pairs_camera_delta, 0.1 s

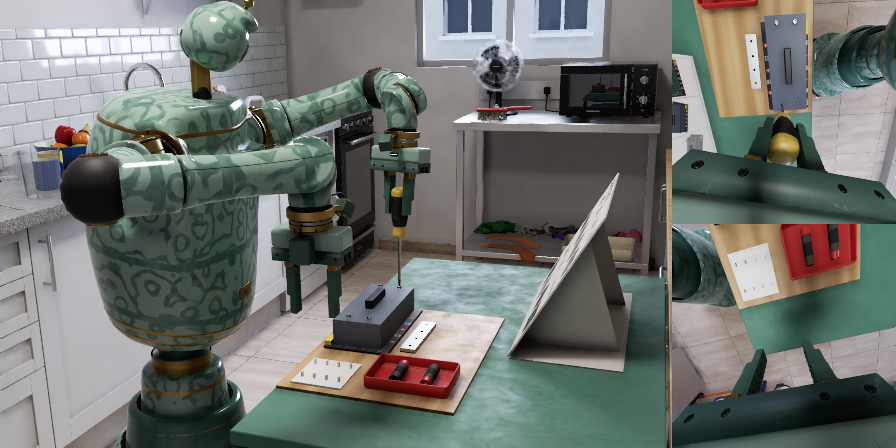R -31 122 1157, 4 97 25, 92 6 -38, 50. L 122 -31 1535, -4 99 16, -78 -13 61, 29. Base. Camera 568, -3 -97 -24

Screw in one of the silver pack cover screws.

R: position x=+0 y=+0 z=+0 | L: position x=-1 y=+1 z=+2 rotation rx=+0.7 ry=+17.3 rz=+3.7 grip=-10 | base forward=+0 left=+0 turn_left=+0.0
